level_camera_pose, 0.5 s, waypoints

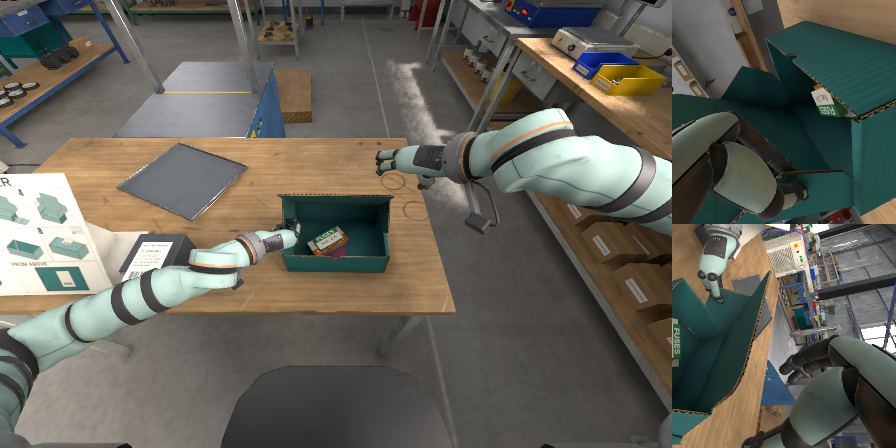R 117 304 337, 2 85 53, -92 -19 34, 64, tips 13 1 105, 18 78 105, 3 77 106. L -111 467 353, -1 44 90, -100 5 -3, 0, tips 12 -26 104, 16 -36 103, 3 -38 104. Base. Head 0 48. Camera 1407, 0 80 61, 100 0 0
R529576334502585553408481534064t500500500i500500500m500500500 L472617338499544590400505497000t500500500i500500500m500500500 B500500500 E500500

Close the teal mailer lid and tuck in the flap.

R504576340493597525416481550064t500501500i499500500 L472617338500544590400505497000t503487496i500508496m501505497
